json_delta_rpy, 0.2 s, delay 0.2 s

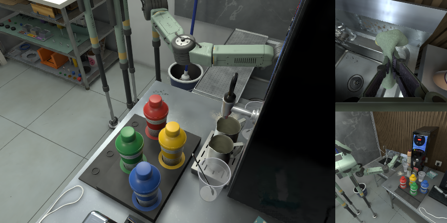R 1014 20 884, 57 36 -73, 51 -86 -2, 6. Base. Camera 1009 -908 1578, -42 54 -73, 79 61 0

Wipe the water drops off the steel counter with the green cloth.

{"arm": {"position": {"x": -38.6, "y": -24.9, "z": 10.6}, "rotation": {"roll": 1.1, "pitch": 7.0, "yaw": 3.6}, "grip": 0.03}}
